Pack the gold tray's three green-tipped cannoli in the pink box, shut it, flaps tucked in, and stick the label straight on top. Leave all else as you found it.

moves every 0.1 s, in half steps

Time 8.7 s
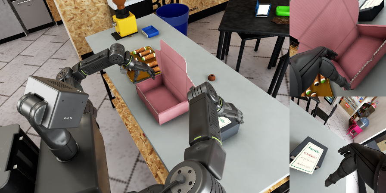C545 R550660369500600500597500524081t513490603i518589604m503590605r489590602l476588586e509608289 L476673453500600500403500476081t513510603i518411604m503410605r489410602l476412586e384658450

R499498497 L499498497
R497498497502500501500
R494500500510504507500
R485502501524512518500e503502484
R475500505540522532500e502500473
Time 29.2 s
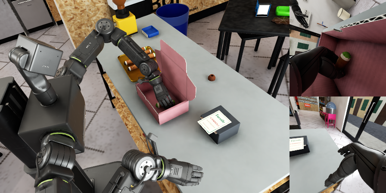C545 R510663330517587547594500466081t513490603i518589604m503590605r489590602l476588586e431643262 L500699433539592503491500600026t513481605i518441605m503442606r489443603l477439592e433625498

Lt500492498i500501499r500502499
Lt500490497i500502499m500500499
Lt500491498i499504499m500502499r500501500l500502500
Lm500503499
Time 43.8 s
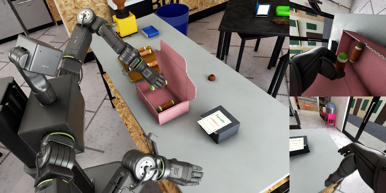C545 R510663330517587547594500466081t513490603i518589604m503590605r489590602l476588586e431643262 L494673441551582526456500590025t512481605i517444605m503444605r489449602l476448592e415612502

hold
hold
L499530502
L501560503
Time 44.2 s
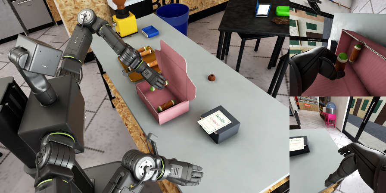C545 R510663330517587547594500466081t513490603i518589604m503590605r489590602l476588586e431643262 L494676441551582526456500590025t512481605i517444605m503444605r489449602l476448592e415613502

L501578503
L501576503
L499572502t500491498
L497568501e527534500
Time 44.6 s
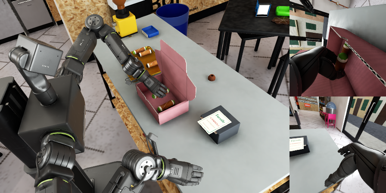C545 R510663330517587547594500466081t513490603i518589604m503590605r489590602l476588586e431643262 L495689441551582526456500590024t512481605i517444605m503444605r489449602l476448592e420621504

L496562501e527522494
L496552499e523514495
L496532499e516512495
Le507504498
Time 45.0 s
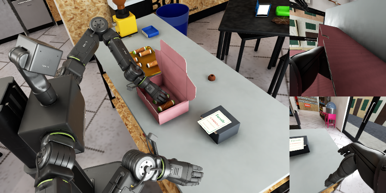C545 R510664330517587547594500466081t513490603i518589604m503590605r489590602l476588586e431643262 L495699441551582526456500590024t512481605i517444605m503444605r489449602l476448592e424625504

L498502499
hold
hold
Lt500493499i500502500m500503499r500501500
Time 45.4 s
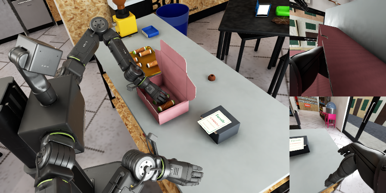C545 R510663330517587547594500466081t513490603i518589604m503590605r489590602l476588586e431643262 L495699441551582526456500590024t512481605i517444605m503444605r489449602l476448592e425625503

Lt500498500i500501500m500501500r500501500
Lt500501500i500499500m500499500r500499500l500499500e503494497
Lt500501500m500498500r500498500l500498500
Lt500502500i500498500m500498500r500497500l500497500
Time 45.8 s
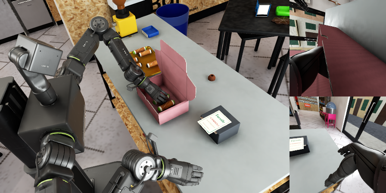C545 R510663330517587547594500466081t513490603i518589604m503590605r489590602l476588586e431643262 L495699441551582526456500590027t513483605i517442606m503443605r489448602l476447592e425624503

Lt500502500i500497500m500497500r500497500l500497500
Lt500505500i500494500m500494500r500493500l500493500
Lt500505500i500492500m500492500r500487500l500488500
Li500494500r500489500l500488500
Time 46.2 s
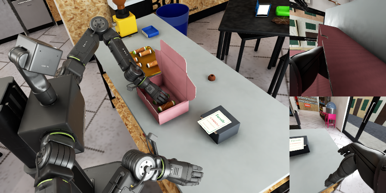C545 R510663330517587547594500466081t513490603i518589604m503590605r489590602l476588586e431643262 L495699441551582526456500590037t512487605i517437606m503437605r489441602l476440592e425624503

Lt500501500
hold
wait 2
Ll501500500e501494498
hold
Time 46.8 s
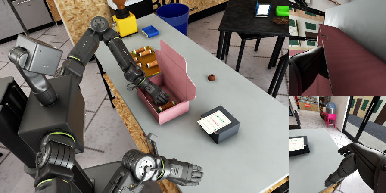C545 R510663330517587547594500466081t513490603i518589604m503590605r489590602l476588586e431643262 L495699441551582526456500590041t512488605i517434606m503434605r489434602l476432592e425624503

L497498501e502490494
Le501492496
hold
L497492501
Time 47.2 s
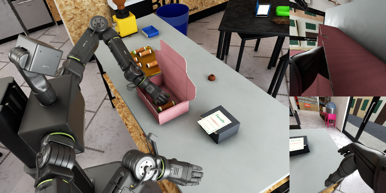C545 R510663330517587547594500466081t513490603i518589604m503590605r489590602l476588586e431643262 L495699441551582526456500590041t512488605i517434606m503434605r489434602l477432592e425623502

L497464501
L495430503
L490400512e449416484
L481390527e426400476
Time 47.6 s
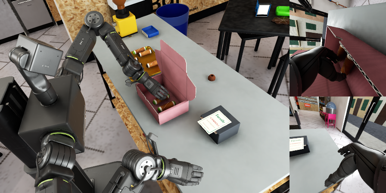C545 R510663330517587547594500466081t513490603i518589604m503590605r489590602l476588586e431643262 L495691442551582526456500590041t512488605i517434606m503434605r489434602l477432592e421614501

L467404557e403394469
L455428582500500500500
L448456605
L446474617e418408428
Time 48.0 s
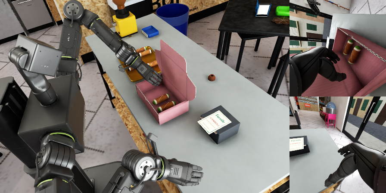C545 R510663330517587547594500466081t513490603i518589604m503590605r489590602l476588586e431643262 L489676452552582525457500590041t512488605i517434606m503434605r489434602l477432592e403595493

L442486622e430438444
L440492622e436468471
L438496623502500501500e437490493
L438498623e439506508
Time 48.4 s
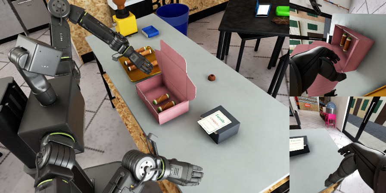C545 R510664330517587547594500466081t513490603i518589604m503590605r489590602l476588586e431643262 L479673472552582525456501590041t512488605i517434606m503434605r489434602l477432592e390588487

L438500621e438518516
L437500619501500503500e440526523
L437500619e441534527
L438500621e449536528
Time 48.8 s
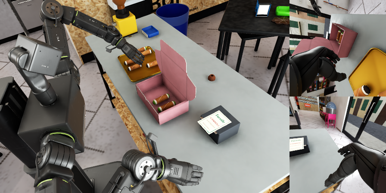C545 R510663330517587547594500466081t513490603i518589604m503590605r489590602l476588586e431643262 L468672494553581524457501590041t512488605i517434606m503434605r489434602l477432592e378592491

L444504623501500503500e467534525
L452508625
L464516627501502503500
L476524629
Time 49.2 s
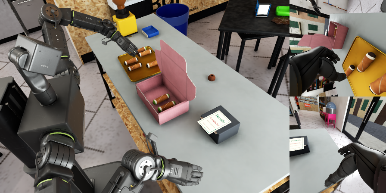C545 R510663330517587547594500466081t513490603i518589604m503590605r489590602l476588586e431643262 L458673518553581523458501591041t512488605i517434606m503434605r489434602l477432592e374599496

L493532628
L506540628503502503500
L515544624
L521546620
